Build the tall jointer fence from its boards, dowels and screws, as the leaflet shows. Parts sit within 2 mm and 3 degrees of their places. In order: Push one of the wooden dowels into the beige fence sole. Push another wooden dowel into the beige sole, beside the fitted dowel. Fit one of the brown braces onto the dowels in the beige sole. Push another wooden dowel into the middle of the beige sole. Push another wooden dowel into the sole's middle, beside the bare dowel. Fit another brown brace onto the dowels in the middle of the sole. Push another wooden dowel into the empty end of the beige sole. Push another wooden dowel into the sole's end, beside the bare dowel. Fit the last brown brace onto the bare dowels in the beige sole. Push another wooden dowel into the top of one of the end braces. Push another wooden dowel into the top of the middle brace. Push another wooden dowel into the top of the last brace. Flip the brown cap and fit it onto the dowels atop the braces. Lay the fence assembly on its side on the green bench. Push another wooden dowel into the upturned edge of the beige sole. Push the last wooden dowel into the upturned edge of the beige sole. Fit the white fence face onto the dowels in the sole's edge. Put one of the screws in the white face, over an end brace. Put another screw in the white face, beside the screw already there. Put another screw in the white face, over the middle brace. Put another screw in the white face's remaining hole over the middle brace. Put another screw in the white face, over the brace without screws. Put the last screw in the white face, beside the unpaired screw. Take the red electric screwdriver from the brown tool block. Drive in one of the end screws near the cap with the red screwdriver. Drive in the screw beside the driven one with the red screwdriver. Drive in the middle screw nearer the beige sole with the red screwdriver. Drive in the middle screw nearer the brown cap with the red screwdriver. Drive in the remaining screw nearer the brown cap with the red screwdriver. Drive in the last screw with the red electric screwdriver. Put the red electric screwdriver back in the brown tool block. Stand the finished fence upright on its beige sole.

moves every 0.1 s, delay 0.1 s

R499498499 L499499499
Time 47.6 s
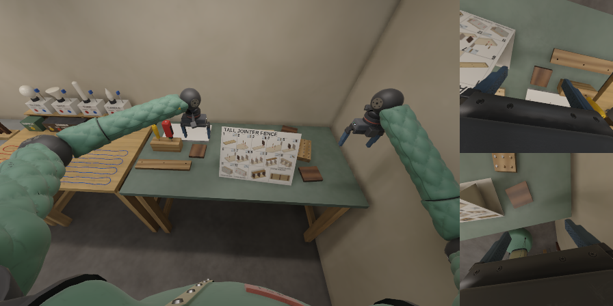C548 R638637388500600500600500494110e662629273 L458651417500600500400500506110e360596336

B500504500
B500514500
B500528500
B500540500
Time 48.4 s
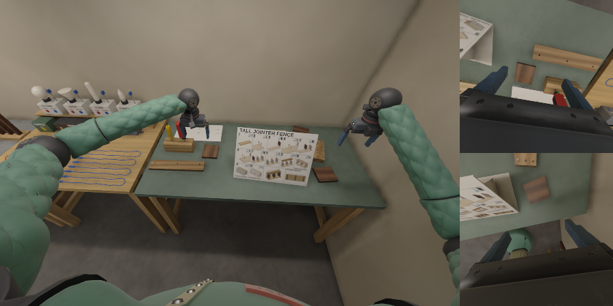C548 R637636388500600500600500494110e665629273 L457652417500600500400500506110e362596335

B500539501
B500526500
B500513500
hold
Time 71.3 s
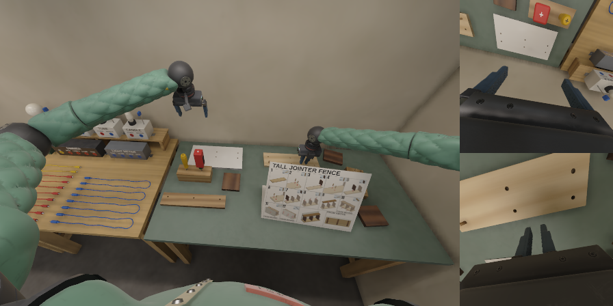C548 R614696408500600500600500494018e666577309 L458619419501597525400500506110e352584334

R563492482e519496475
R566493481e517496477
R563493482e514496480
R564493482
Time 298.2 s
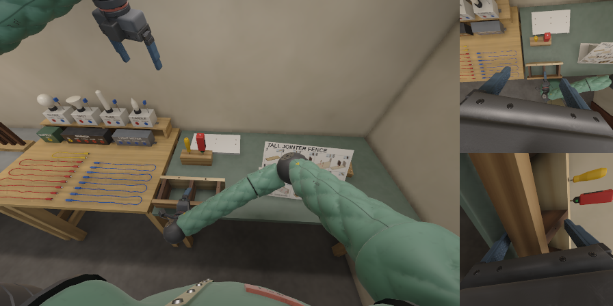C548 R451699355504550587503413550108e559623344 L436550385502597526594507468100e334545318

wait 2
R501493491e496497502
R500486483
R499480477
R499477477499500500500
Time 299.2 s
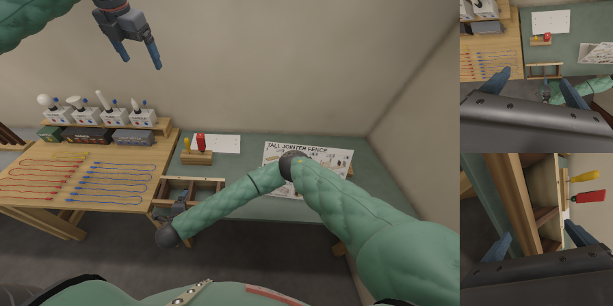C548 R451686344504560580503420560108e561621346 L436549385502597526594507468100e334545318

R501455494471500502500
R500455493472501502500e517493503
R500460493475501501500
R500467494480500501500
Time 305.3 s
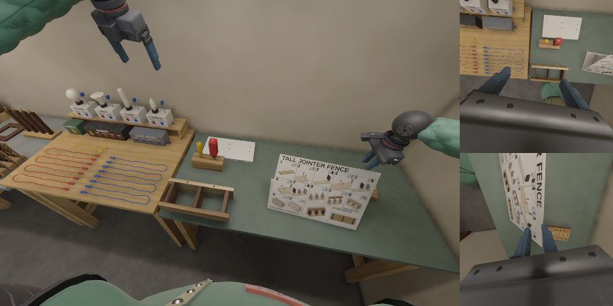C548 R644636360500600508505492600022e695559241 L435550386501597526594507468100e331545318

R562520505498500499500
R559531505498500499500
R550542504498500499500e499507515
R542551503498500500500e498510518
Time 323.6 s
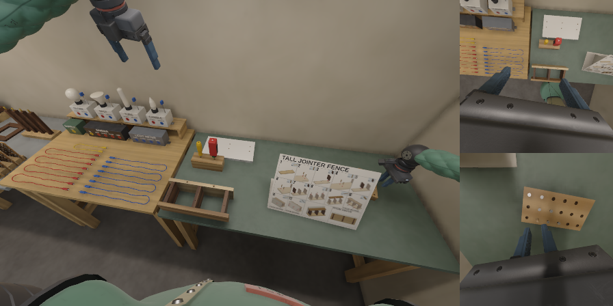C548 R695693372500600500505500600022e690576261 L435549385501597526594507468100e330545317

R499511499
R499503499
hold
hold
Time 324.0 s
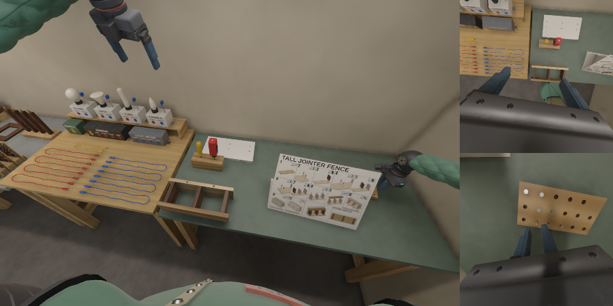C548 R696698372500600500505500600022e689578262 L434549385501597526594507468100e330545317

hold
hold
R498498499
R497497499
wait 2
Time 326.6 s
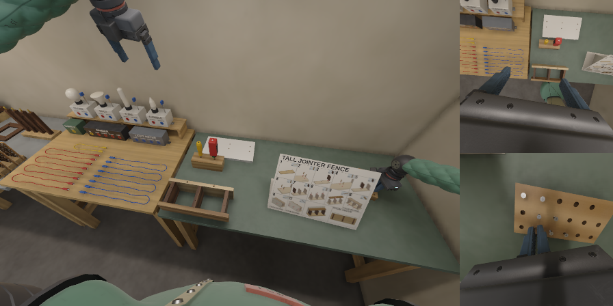C548 R695706372500600500505500600006e688582265 L435549385501597526594507468100e330545317

R499477499
R498478500
R495477503
R491476508
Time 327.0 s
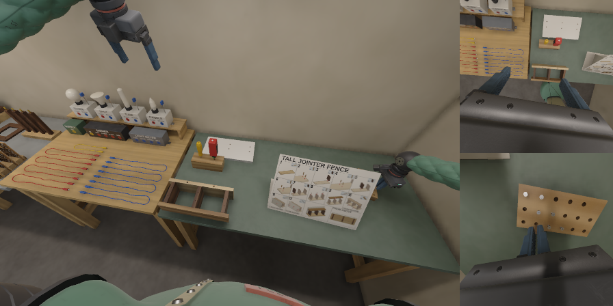C548 R695699372500600500505500600006e689578263 L435550385501597526594507468100e330546317

R484473517
R477467525
R470461532
R466456536501500500500
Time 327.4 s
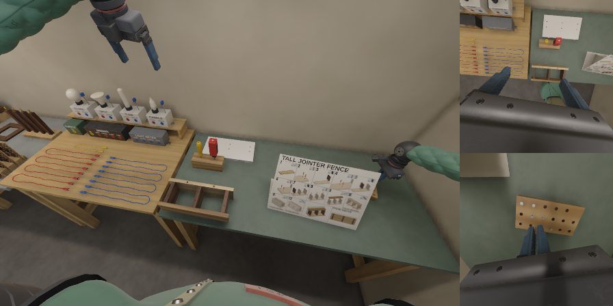C548 R689688379500600500505500600006e689576265 L435550385501597526594507468100e330546317

R463453539e490497533
R464454537e489496534
R460454538e487496536
R458458535501500500500
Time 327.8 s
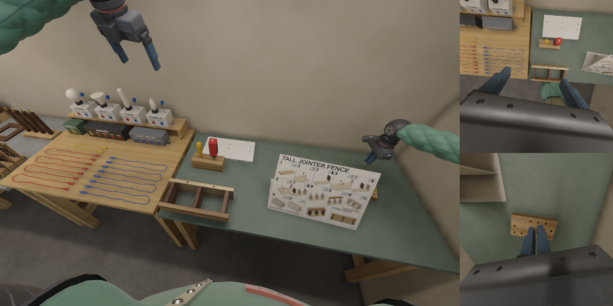C548 R675670395500600501505499600006e686573274 L435550385501597526594507468100e330545317

R451461532
R446466528
R441472522
R436477517501500500500e482501535
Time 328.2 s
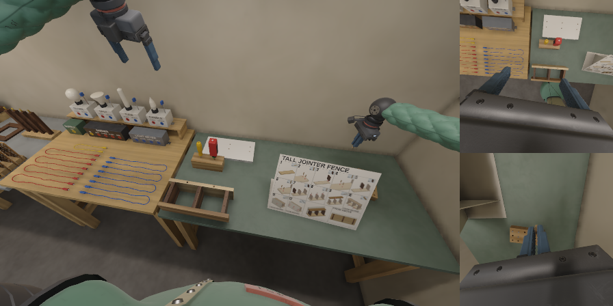C548 R656654408500600502505498600006e682572285 L435550385501597526594507468100e330545317

R433485510e482502533
R432491505501500500500e481505532
R430495501e480509531
R429497499e478509532
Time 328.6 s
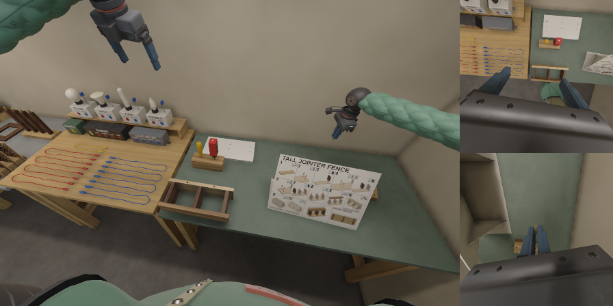C548 R629648414501600503505497600006e677572296 L435550385501597526594507468100e331545317

R430499499e476510533
R430499499501500500500e474511534
R430499499e472510535
R435498499e471510534
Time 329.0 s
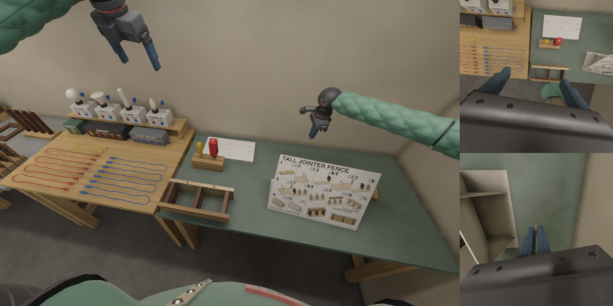C548 R599648414501600504505496600006e669575307 L435550385501597526594507468100e331545317

R459498499e478507525
R485499498
hold
hold
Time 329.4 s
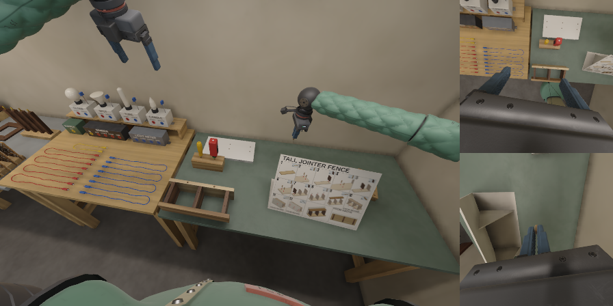C548 R582647414501600504505496600006e663577314 L435550385502597526594507468100e332545316

hold
hold
R501499499
R501500499
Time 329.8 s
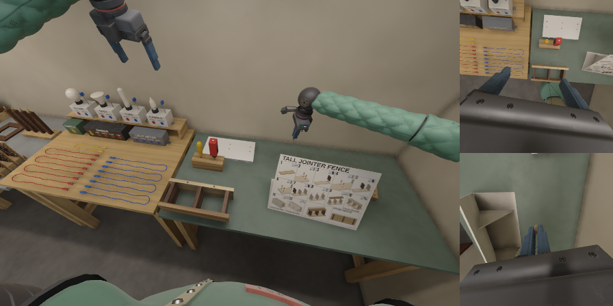C548 R582647414501600504505496600006e662577315 L435550385501597526594507468100e331545317

hold
hold
hold
R473498498
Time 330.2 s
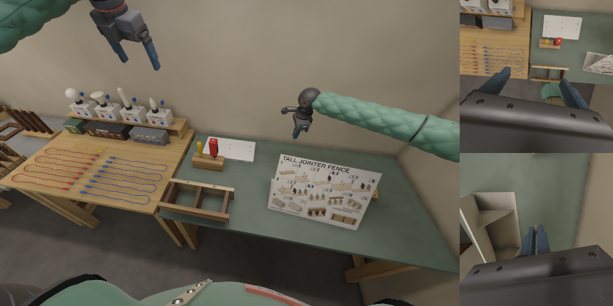C548 R582648414501600504505496600006e663577314 L435550385501597526594507468100e331545316

R445498499501500500500
R429499499e461508538
R427499499
R430498499
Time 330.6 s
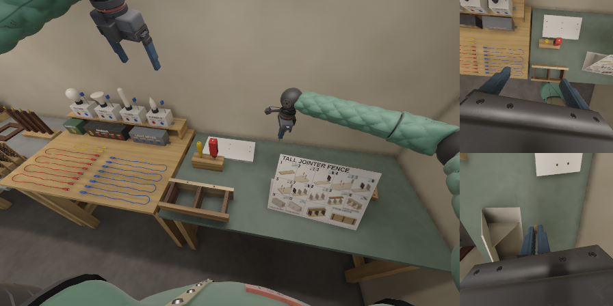C548 R560648414501600505505495600006e654579323 L435550385501597526594507468100e331545317

R430498499501500500500
R433498499e451508534
R431498497e448508533
R432498498e446508531
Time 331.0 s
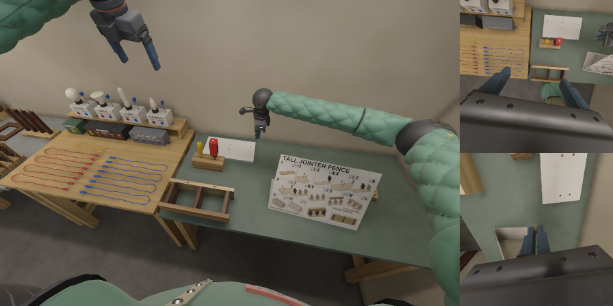C548 R528648413501600505505495600006e632583340 L435550384501597526594507468100e332545316

R431500497501500500500e443509529
R432501494e443509526
R433504489e444510522
R436508483501500501500e447513517
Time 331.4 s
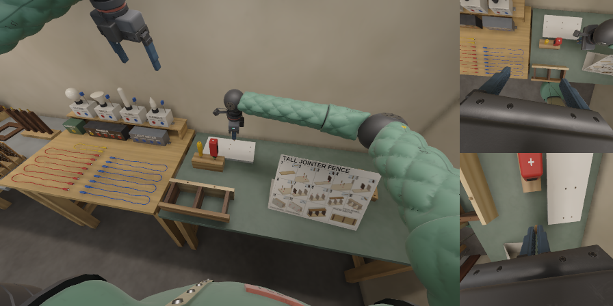C548 R499649411502600506505494600006e611585350 L435550384502597526594507468100e332545316

R437511476e448515514
R442516469501500500500e451517510
R447519463501500500500e454518507
R451522458
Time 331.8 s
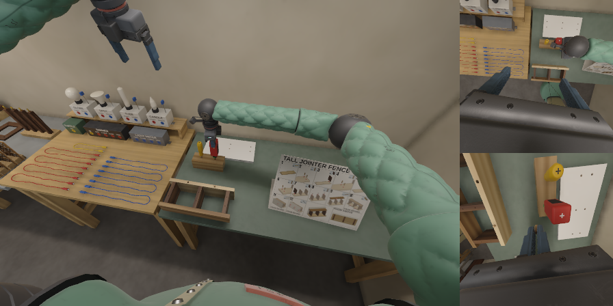C548 R477655401502600507505493600006e597589353 L436550384502597526594507468100e333545317

R455524455
R457527452
R460526453501500500500
R465525457
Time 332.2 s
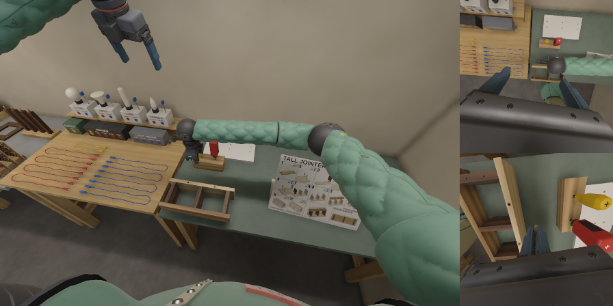C548 R456667381502600508505492600006e579601353 L436550384501597526594507468100e333545317

R472522465
R483521478
R492519490e487510497
R499512497
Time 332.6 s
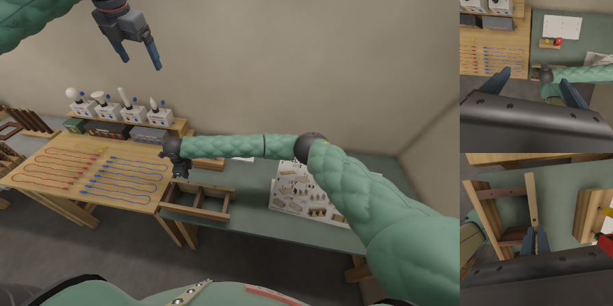C548 R448676371502600508505492600006e572607352 L436550385502597526594507468100e334545317

R501503500
hold
hold
hold
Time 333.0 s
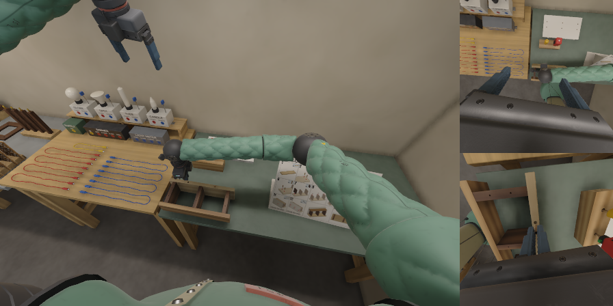C548 R447678371502600508505492600006e571607352 L436550385501597526594507468100e333545317

hold
hold
R501497499
hold
hold
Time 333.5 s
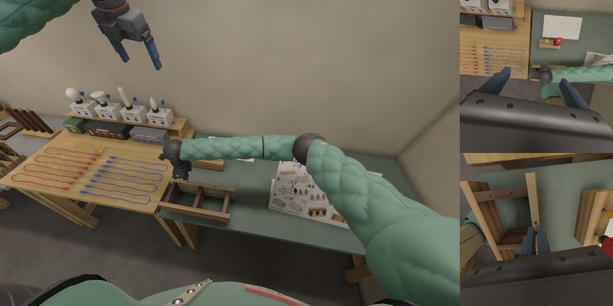C548 R447677371502600508505492600006e571607352 L436550385502597526594507468100e333545317

R501499498
hold
hold
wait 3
R501504499
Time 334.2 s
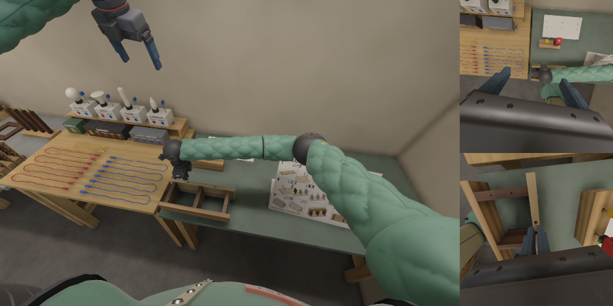C548 R447677371502600508505492600006e571607352 L436550385502597526594507468100e333545317

R501509499501500500500
R501510499
R501508499
R501508499
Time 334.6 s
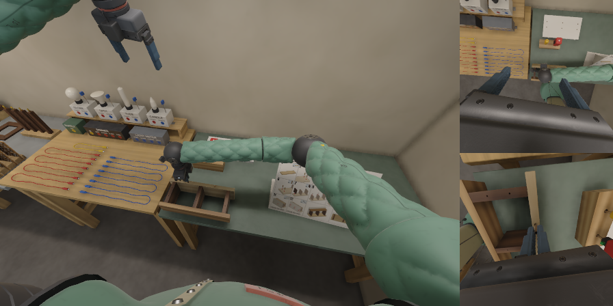C548 R447682371502600509505491599006e571609351 L436550385502597526594507468100e333545317

R501507499
R501504499
hold
hold
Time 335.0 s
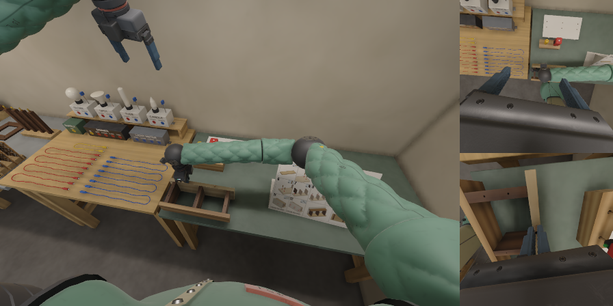C548 R447683372502600509505491599006e571610351 L436550385501597526594507468100e333545318

R501503500
R501506500500500500510
R501505500500500500507
hold
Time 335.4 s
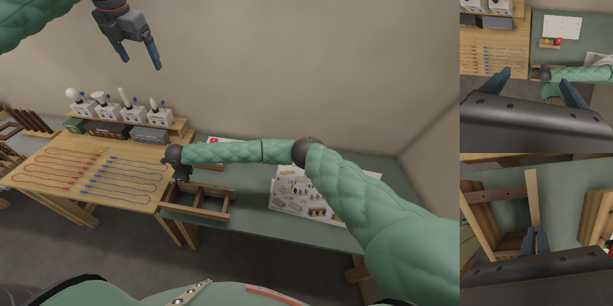C548 R447684372502600509505491599006e570610351 L436550385501597526594507468100e333545318

hold
R501498499
R501492498
R502487497
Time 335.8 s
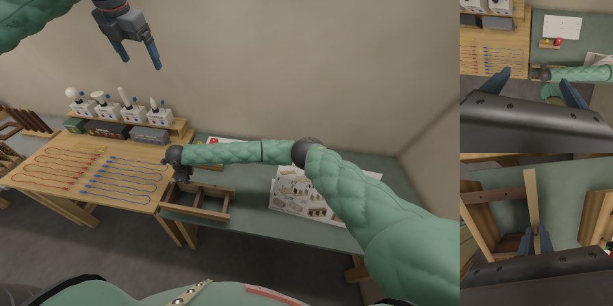C548 R448685372502600509505491599013e571611350 L436550385502597526594507468100e334545317

R501485497
R501487497
R501492498
hold
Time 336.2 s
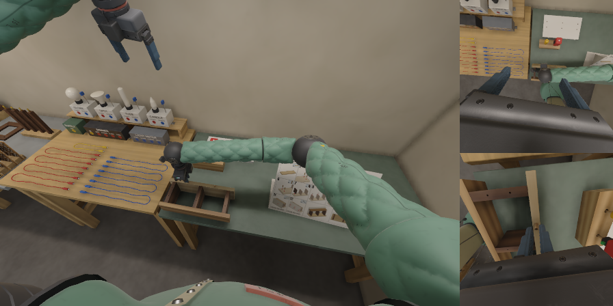C548 R448680371502600509505491599013e571609351 L436550385501597526594507468100e333545317

hold
R501498499500500500487
hold
hold
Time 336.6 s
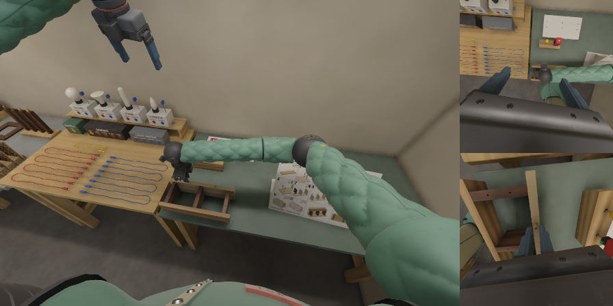C548 R448680371502600509505491599013e571609351 L436550385502597526594507468100e333545317

hold
hold
R501499499
R501502499
R501508499
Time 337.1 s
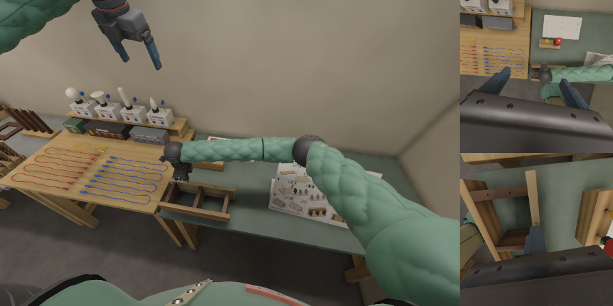C548 R448680371502600509505491599000e571609351 L436550385502597526594507468100e333545317

R501512500
R501513500
R501518501
R502521501
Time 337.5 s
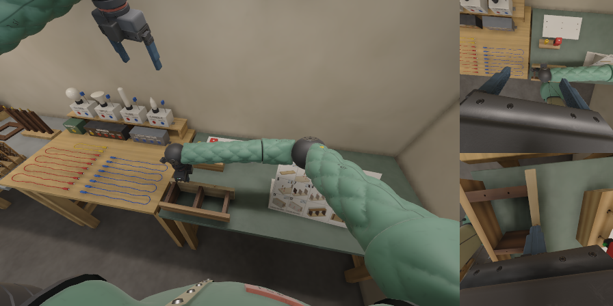C548 R447684372502600509505491599000e570611351 L436550385501597526594507468100e333545318

R502521501e495507497
R502518501500500500500
hold
hold
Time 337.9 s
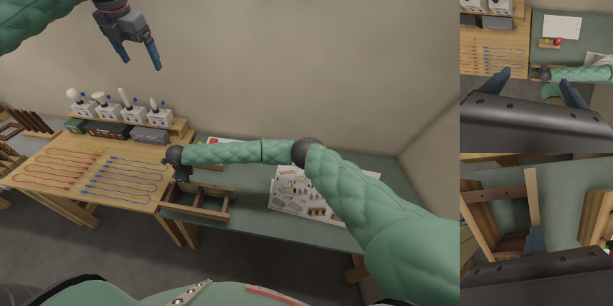C548 R447685373502600509505491599000e570611352 L436550386501597526594507468100e333546319

hold
R501505499
R501495498
R501486498
R501479497
